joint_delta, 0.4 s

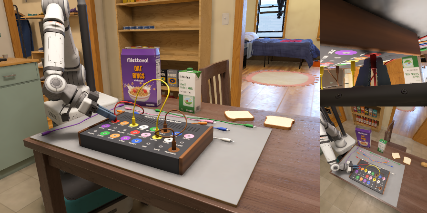R joints 29 32 111 68 63 -138, 584 -74 80, 39 73 -56, -88 48 1, 10. Torso joints 340. Base. Camera 1381 -498 392, -74 61 -30, 64 77 -3

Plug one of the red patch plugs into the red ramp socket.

R501501500500501498512 B500500500
